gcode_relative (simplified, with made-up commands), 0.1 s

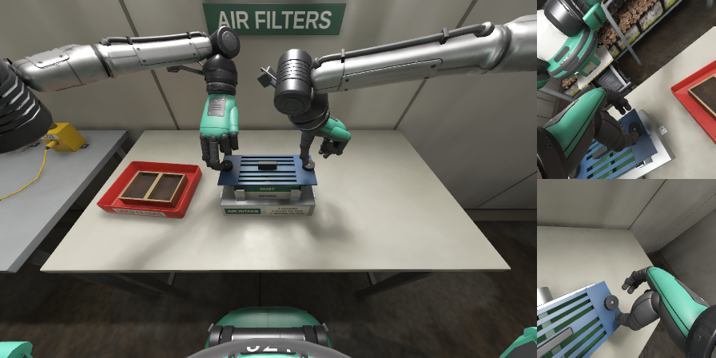R 471 -116 977, 0 0 -100, 53 -85 0, 44, tips 14 17 124, 23 76 125, 6 76 125, -10 40 61, -22 40 56. L 471 117 977, 0 2 -100, 100 -7 0, 44, tips 16 -17 124, 24 -76 125, 7 -76 125, -9 -40 61, -21 -39 56. Base. Head 0 41. Camera 146 -1 1274, 65 0 -76, 0 -100 0

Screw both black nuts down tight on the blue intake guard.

T1 G91 G1 X-11.4 Y-10.0 Z15.7 A0.0 B0.0 C0.0 S59.7
T1 M100 (ring) 0.0 0.2 1.0
T2 G91 G1 X-11.4 Y10.1 Z15.1 A0.0 B0.0 C0.0 S59.4
T2 M100 (ring) 0.1 -0.4 1.0
T2 M100 (little) -0.5 0.0 1.3
